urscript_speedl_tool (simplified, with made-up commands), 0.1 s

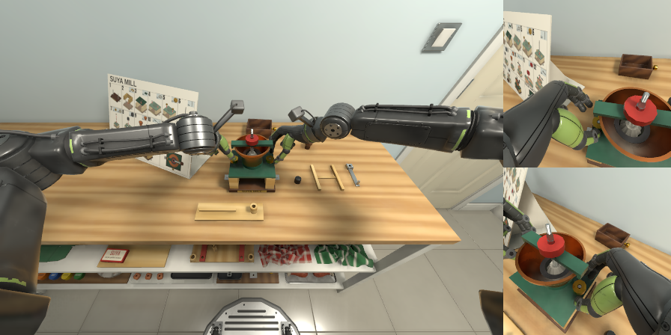R 72 384 433, -45 88 -13, -26 1 96, 40, tips 15 19 125, 23 74 126, 7 74 125, -10 40 66, -22 39 59. L -74 364 420, 39 89 25, 53 0 -85, 39, tips 15 -20 125, 24 -74 126, 6 -74 125, -10 -40 66, -22 -39 60. Base. Head 0 46. Camera 497, 0 72 70, 100 0 0

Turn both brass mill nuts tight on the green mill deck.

right: speedl(in_tool([0.000, 0.003, 0.018, 0.00, 0.00, 0.00]), a=5)
right: rq_move(149)
right: set_thumb([0.000, 0.000, 0.000])
right: set_index([0.000, 0.000, 0.000])
right: set_middle([0.000, 0.000, 0.000])
right: set_ring([0.000, 0.000, 0.000])
right: set_little([0.000, 0.000, 0.000])
left: speedl(in_tool([-0.008, -0.001, 0.091, 0.00, 0.00, 0.00]), a=5)
left: rq_move(149)
left: set_thumb([0.000, 0.000, 0.000])
left: set_index([0.000, 0.000, 0.000])
left: set_middle([0.000, 0.000, 0.000])
left: set_ring([0.000, 0.000, 0.000])
left: set_little([0.000, 0.000, 0.000])
set_base([0.000, 0.000, 0.00])
set_head([0.00, 0.00])
